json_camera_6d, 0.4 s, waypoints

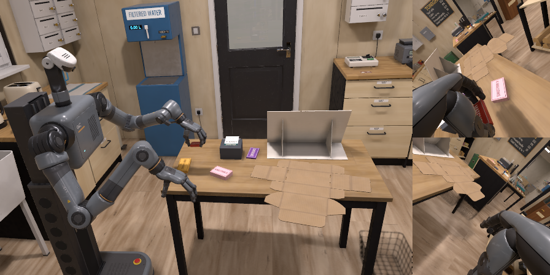R -105 217 1235, 8 89 44, 99 -3 -12, 96, tips 17 -13 122, 29 106 123, 6 107 125, -18 107 121. L -57 32 1677, 13 89 43, -96 2 26, 49, tips 17 -13 124, 26 -79 125, 6 -79 124, -15 -79 121. Base. Camera 1725, -8 -89 -44
{"right": {"position": [-0.105, 0.217, 1.235], "rotation": [0.090, -0.450, 0.889, 0.992, -0.034, -0.118], "gripper": 0.096, "thumb": [0.017, -0.013, 0.122], "index": [0.029, 0.106, 0.123], "middle": [0.006, 0.107, 0.125], "ring": [-0.018, 0.107, 0.121]}, "left": {"position": [-0.057, 0.032, 1.677], "rotation": [-0.227, 0.446, -0.866, -0.965, 0.018, 0.262], "gripper": 0.049, "thumb": [0.017, -0.013, 0.124], "index": [0.026, -0.079, 0.125], "middle": [0.006, -0.079, 0.124], "ring": [-0.015, -0.079, 0.121]}, "base": [0.000, 0.000, 0.000]}

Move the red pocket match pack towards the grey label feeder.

{"right": {"position": [-0.105, 0.217, 1.234], "rotation": [0.091, -0.449, 0.889, 0.992, -0.034, -0.119], "gripper": 0.096, "thumb": [0.017, -0.013, 0.122], "index": [0.029, 0.106, 0.124], "middle": [0.006, 0.107, 0.125], "ring": [-0.018, 0.107, 0.121]}, "left": {"position": [-0.036, 0.008, 1.771], "rotation": [-0.214, 0.452, -0.866, -0.969, 0.012, 0.246], "gripper": 0.035, "thumb": [0.017, -0.025, 0.123], "index": [0.027, -0.074, 0.125], "middle": [0.006, -0.075, 0.124], "ring": [-0.016, -0.078, 0.121]}, "base": [0.000, 0.000, 0.000]}
